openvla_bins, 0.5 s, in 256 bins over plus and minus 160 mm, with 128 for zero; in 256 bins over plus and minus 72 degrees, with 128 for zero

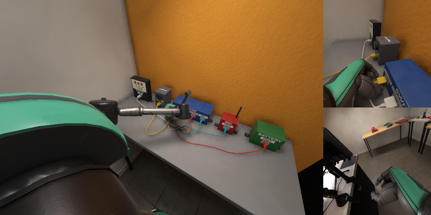R 707 180 235, 64 17 75, 50 65 -58, 10, tips 15 29 124, 15 65 125, 7 44 74, -10 40 66, -21 39 60. L 82 23 762, 34 26 90, 86 30 -41, 16, tips 15 -26 124, 15 -69 125, 7 -43 74, -10 -39 65, -21 -39 59. Base. Head 43 38. Camera 553, -3 -77 -64

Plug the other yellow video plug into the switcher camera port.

128 128 128 128 128 128 27 128 128 128 128 128 128 128 128 128 128 128 128 128 128 128 129 129 128 128 128 128 12 128 122 128 128 134 128 128 128 128 128 127 129 128 128 128 128 128 128 128 128
